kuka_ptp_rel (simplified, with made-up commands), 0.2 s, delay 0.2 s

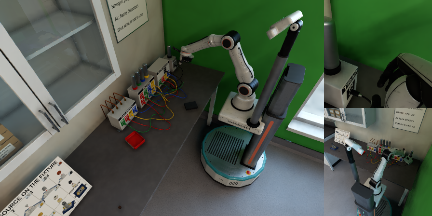R joints 11 27 98 -67 48 112, 716 -242 955, 36 -1 -93, 0 -100 0, 9, tips 25 45 155, 25 89 157, 9 62 105, -14 57 94, -30 56 84. Torso joints 507. Base. Camera -7 1182 2049, 39 -55 -73, -86 -51 -7

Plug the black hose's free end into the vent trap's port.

PTP_REL {A1 0.19, A2 -1.46, A3 1.66, A4 -0.12, A5 -0.31, A6 0.23}
GRIP(14.7)
SET_thumb({thumb_x -0.9, thumb_y -5.8, thumb_z 0.1})
SET_index({index_x -0.7, index_y 5.8, index_z 0.1})
